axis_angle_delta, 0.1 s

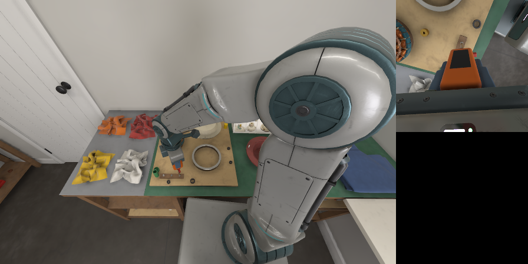R 283 279 179, 0 1 -100, -87 -49 0, 42. Base. Camera 0 158 717, 64 7 -77, 10 -99 0

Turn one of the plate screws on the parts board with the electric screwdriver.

position: 0.1 -0.1 -0.2; rotation: -0.28 -0.92 -0.29 0.2; gripper: 3.2
base: 0.0 0.0 0.0
